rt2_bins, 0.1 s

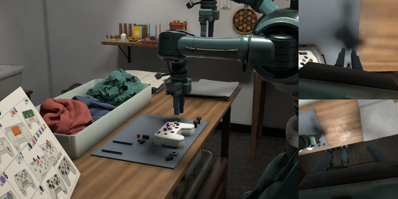R 378 -261 1131, 0 0 -100, 0 -100 0, 110. L 425 -37 878, -1 0 -100, -25 -97 0, 19. Base. Camera -34 1413 1381, 36 -89 -29, -93 -37 -1

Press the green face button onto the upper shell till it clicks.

0 128 128 128 128 128 128 0 128 128 128 128 128 128 211 128 128 128
